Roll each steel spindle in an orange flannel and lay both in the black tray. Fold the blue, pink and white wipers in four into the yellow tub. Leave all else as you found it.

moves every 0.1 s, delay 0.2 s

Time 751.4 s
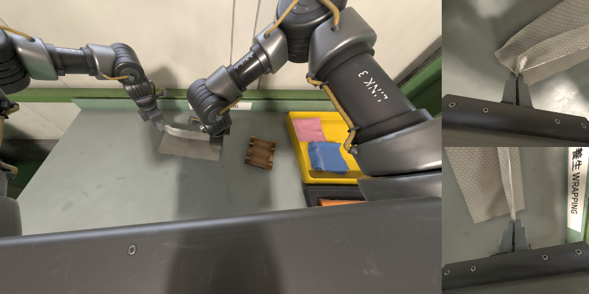C558 R497626346503590543505457590002e539524335 L432630359500600500561500421002e395531320 E495558

R499513488 L499510489
R500514490 L500511490
R500514492 L500512491
R500515492 L499512490
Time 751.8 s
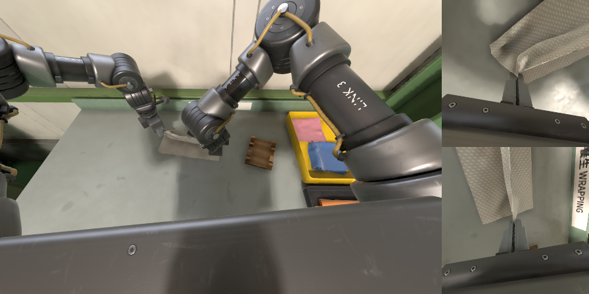C558 R497632341504588547504453588002e531529334 L432634354500600500561500421002e392534319 E495558

R499514492 L499511490
R499512492 L499510491
R500508494 L500507494
hold
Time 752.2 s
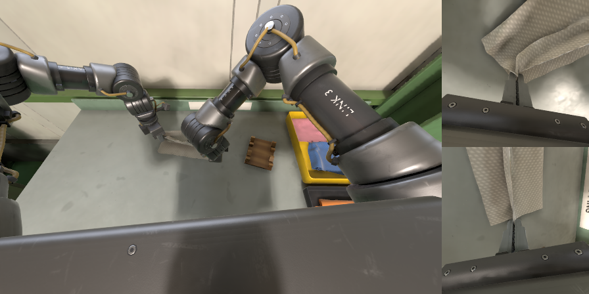C558 R497638338504588547504453588002e528535333 L432639350500600500561500421002e390537319 E495558

hold
hold
R500500500
L499500500
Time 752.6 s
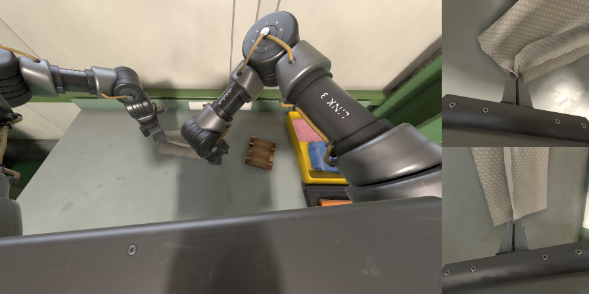C558 R497639337504588547504453588002e526537333 L432640349500600500561500421002e389538319 E495558

R500502497 L499502496
R500505494 L498504492
R500506493 L498505491
R499506493 L497505491
R500506495 L498506493
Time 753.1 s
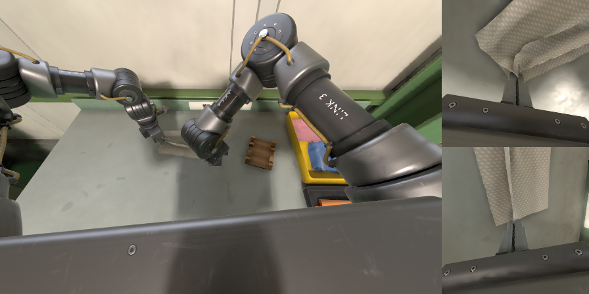C558 R496640335504588547504453588002e525538333 L431641347500600500561500421002e389539318 E495558

R500507497 L499507495
R501507498 L500508496
R501507497500500500510 L499508496500500500510
R501504497500500500506 L499505497500500500507
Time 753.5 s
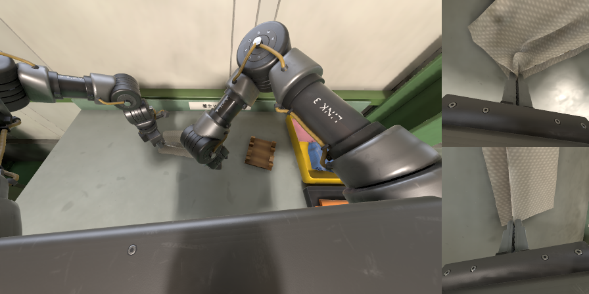C558 R496643333504588547504453588002e524540332 L431643345500600500561500421002e387540318 E495558

R500500498500500500510 L499501498500500500512
R500498498 L500499498
R500499498500500500513e496497498 L499499498500500500513
R500499498 L499499498
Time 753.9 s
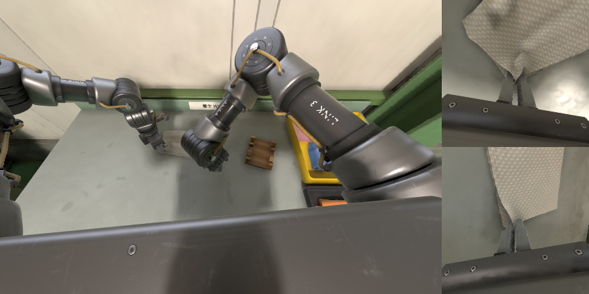C558 R496645332504588547504453588005e523542332 L430646343500600500561500421008e387542317 E495558

L499499498500500500505
R500499498 L499500498
hold
R500499499 L500499499
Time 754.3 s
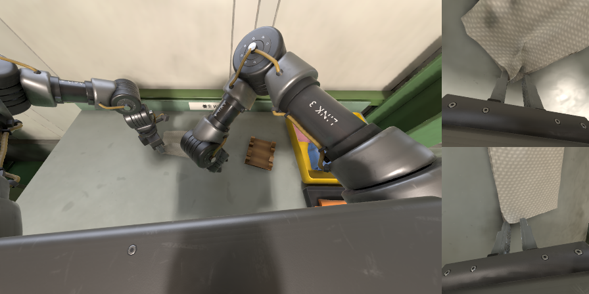C558 R496645332504588547504453588018e522542332 L430646343500600500561500421026e386542317 E495558

hold
hold
L500500500
R501499499500500500503 L500499500
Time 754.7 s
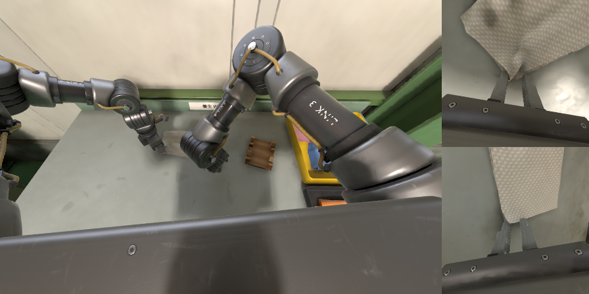C558 R496645331504588547504453588018e522541331 L430646342500600500561500421026e386542317 E495558

R501492496 L499495498
R501484492500501500506 L498490496
R502477492498506502500 L496485494
R504474495497511503500 L494482493500500500503
R506479500496515504500e510473500 L492481492e492483492
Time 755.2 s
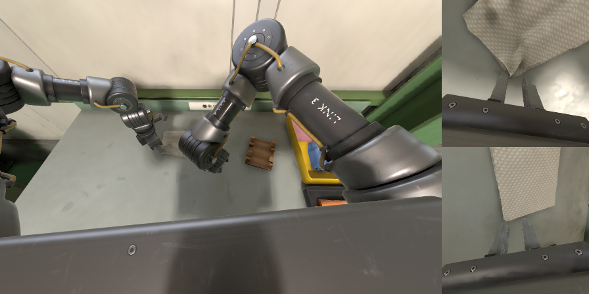C558 R497640329504588547506453588024e521539331 L429643341500600500561500421026e385541316 E495558

R507485503495517504503e510473499 L490481492
R506487504495517504500e513480501 L488483492
R506487505495517505500e519485504 L486484492
R506487505495517505500e522489506 L485485491
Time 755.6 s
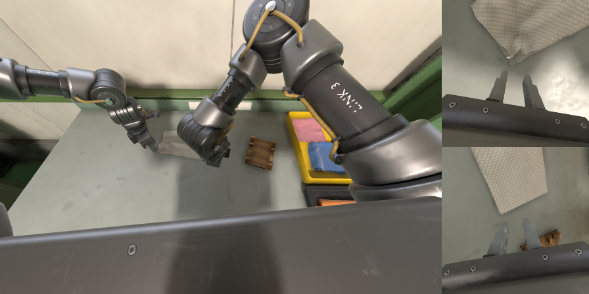C558 R499632329509591540528460587027e525528331 L425635338500600500561500421029e381534313 E495558

R507487505495517505504e521490505 L485485492
R506487504495516504500e521490505 L485485492
R506488504495516504500 L484486492
R505487504496517505500 L484486491
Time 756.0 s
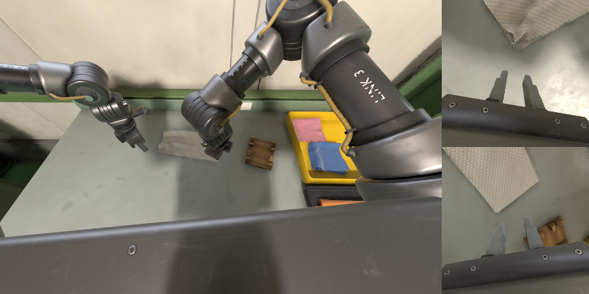C558 R502626331511595531551468580031e533522333 L419628335501600500561500421029e374529307 E495558

R505487505496517505504 L485486491
R505487505495516504500 L485485492
R506487504495516504500 L484485492
R505487504495517505500 L485485492
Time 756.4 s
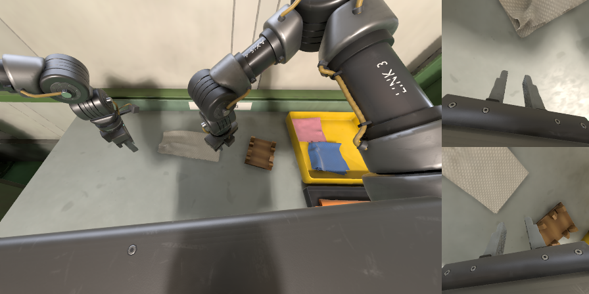C558 R504621333510597522571477567035e542519334 L413622331501600500561500421029e369526300 E495558

R505487505495517505504 L485486491
R505487505495517504500 L485486492
R505487505496517504500 L484485492
R505487504496517505500 L484485491
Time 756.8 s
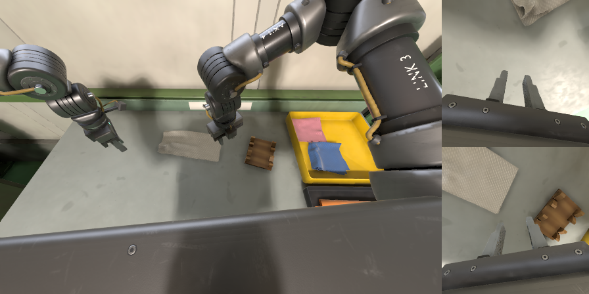C558 R506615335508599512586487549039e551517336 L406616328501600500561500421029e363523293 E495558

R505487504495516505504 L484486492
R504488504495515504500 L486487492
R504490504496513503500 L488488493
R503492503497511503500 L490491495
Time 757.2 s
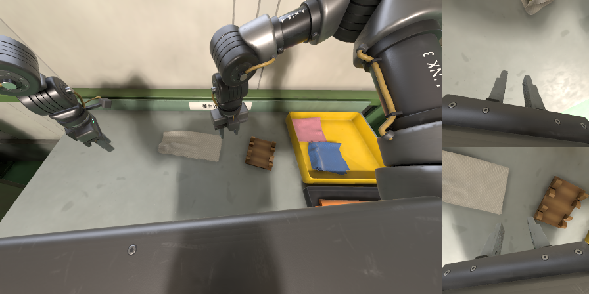C558 R508610337503600504596496527043e560515336 L399610324501600500561500421029e358521285 E495558

R502494502498508502500 L493494496
R501497501499504501500
hold
L500500500
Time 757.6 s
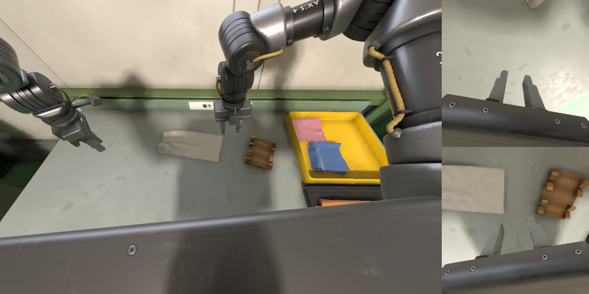C558 R509607338500600500599500513043e566515336 L396607322501600500561500421029e355520280 E495558

hold
R500500500500501500500
R499502500500504500500
R498504501500508500500e496500500
R497507502500512500500
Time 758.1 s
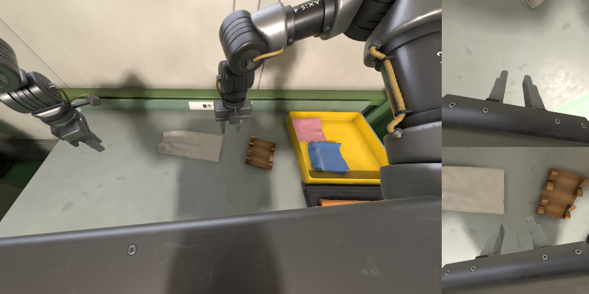C558 R509607338500600500599500512043e566515336 L395607322500600500561500421029e355520280 E495558

R497508502500516500500
R496509502500517500500
R496509502500517500500
R496509502500518500500
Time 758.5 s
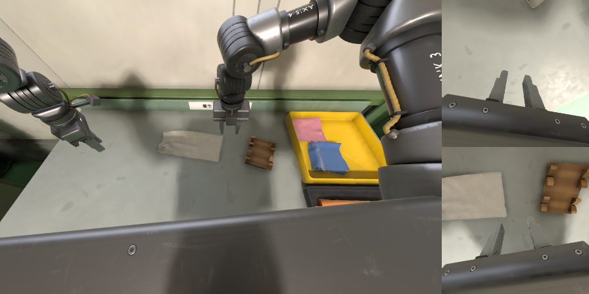C558 R508609339500600500600500496043e565517337 L395607322500600500561500421029e355520280 E495558

R496509502500518500500
R496509502500517500500
R496509502500517500500
R496509502501518500500
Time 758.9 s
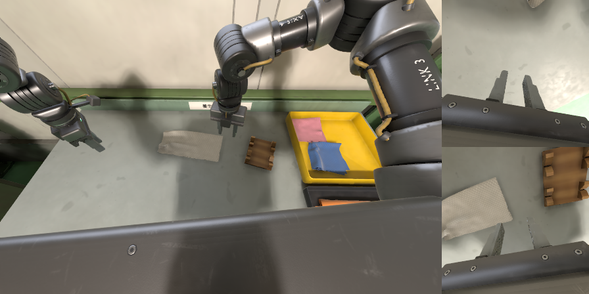C558 R506613340500600500596500470043e563521338 L395607322500600500561500421029e355520280 E495558

R496509502500518500500
R496509502500517500500
R496509502500517500497
R496509502500517500500e495506501
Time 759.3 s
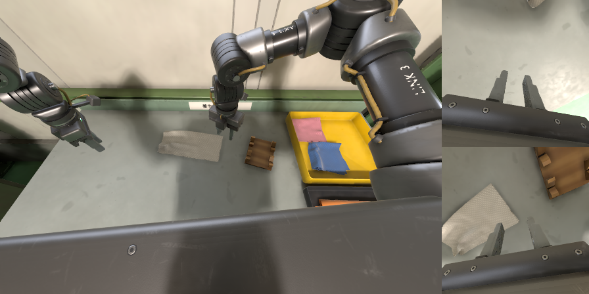C558 R504617341500600500585500447043e561525339 L395607322500600500561500421029e355520280 E495558

R496509502500517500500e494501500
R496508502500517500500e492498499
R496508502500518500500e494501500
R496509502500518500500e496506501
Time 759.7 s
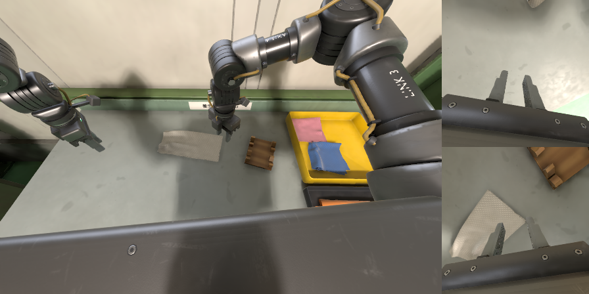C558 R502621342500600500569500428040e558528339 L395606322500600500561500421029e355520280 E495558

R496509502501517500500
R497509502501517500500
R496509502500517500500
R496509502500518501500
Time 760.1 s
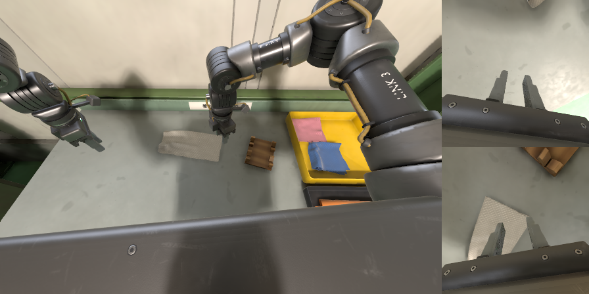C558 R501624343500600500548500412040e556530340 L395606322500600500561500421029e355520280 E495558

R496509502500518500500
R496509502500517500500
R496509502500517500497
R496509502500517500500
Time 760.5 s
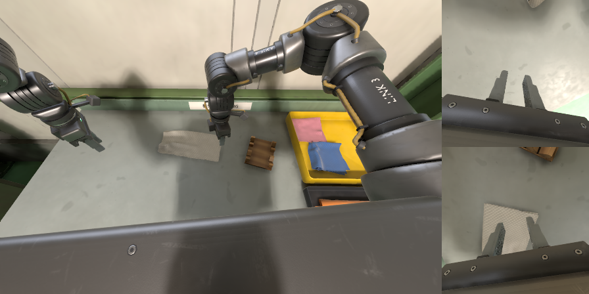C558 R499628344500600500524500403040e555534340 L395606322500600500561500421029e355520280 E495558

R496510502500517500500
R496517502500515500500
R496525501500512500500
R496528501500507500500e493519501
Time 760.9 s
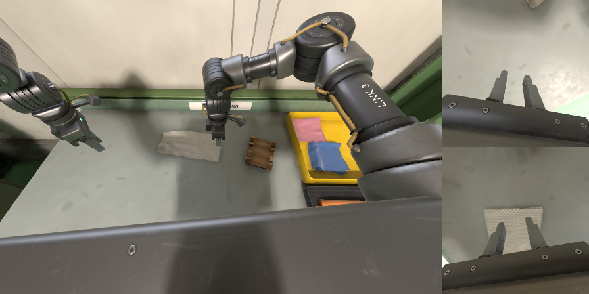C558 R497632344500600500499500400037e553539341 L395606322500600500561500421029e355520280 E495558

R496526500e492516500
R497521500 Le502496501
R499515500
R500507500
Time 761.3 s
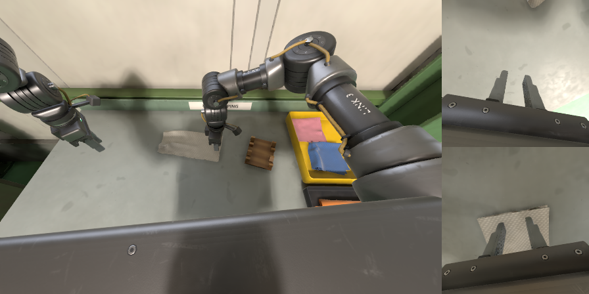C558 R495643345500600500487500401037e550547340 L395606322500600500561500421029e355520280 E495558

hold
hold
hold
R499502500500501500505
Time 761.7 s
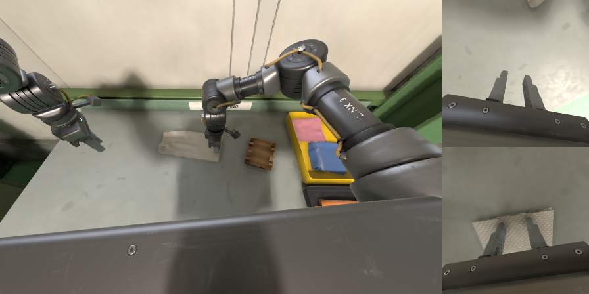C558 R495648345500600500487500401037e549550340 L395607322500600500561500421029e356519280 E495558

R499505500501501501500
R499506500
R500504500
R500504500
hold
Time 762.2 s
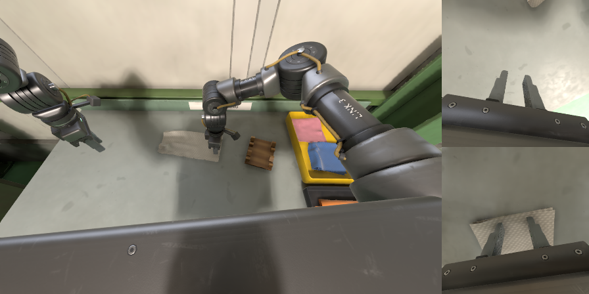C558 R495649345499600501487501401042e549551340 L395607322500600500561500421029e356519280 E495558

R500503500
hold
R500502500
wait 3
R500503500500500500493
hold
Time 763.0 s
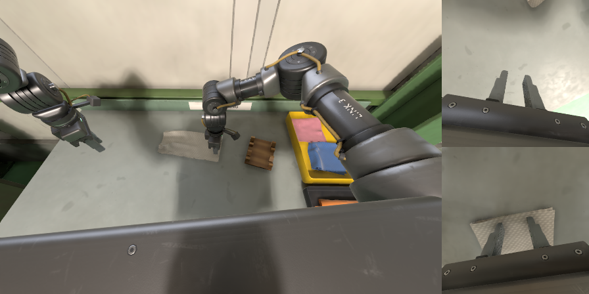C558 R495649345500600501487500401042e549551341 L395607322500600500561500421029e356519280 E495558

R500502500
hold
R500503500500500500494
hold
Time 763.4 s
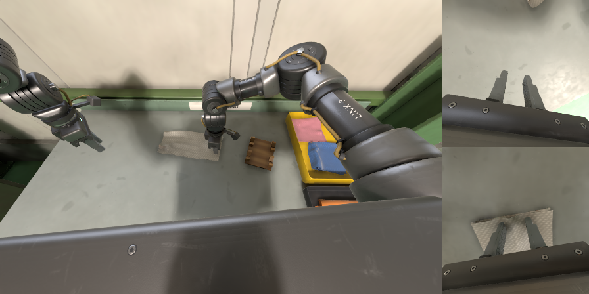C558 R495649345500600500487500401035e549551341 L395607322500600500561500421029e356519280 E495558

hold
R500502500
R500502500500500500494
hold
hold
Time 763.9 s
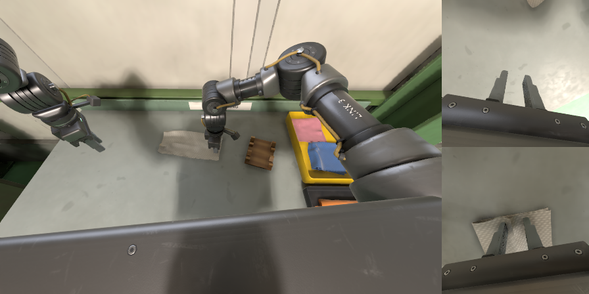C558 R495649345500600500486500401030e549551341 L395607322500600500561500421029e356519280 E495558

R500503500
R500503500500500500494
hold
R501502500
hold
